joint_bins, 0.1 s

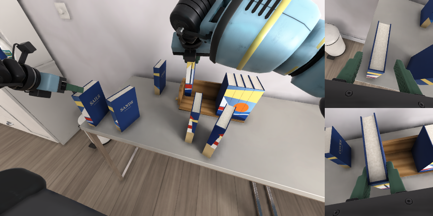R joints 136 -2 -84 64 -121 84 64, 679 56 290, 71 -2 -70, 2 -100 5, 28. L joints 123 97 -78 129 -109 65 40, 478 458 211, 72 5 -70, 6 -100 0, 59. Torso joints 353. Base. Head 17 42. Camera 212 25 460, 71 22 -67, 30 -96 0

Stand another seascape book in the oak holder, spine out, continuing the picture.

124 134 125 128 126 123 125 37 128 128 128 128 128 128 128 137 128 128 128 128 128 128
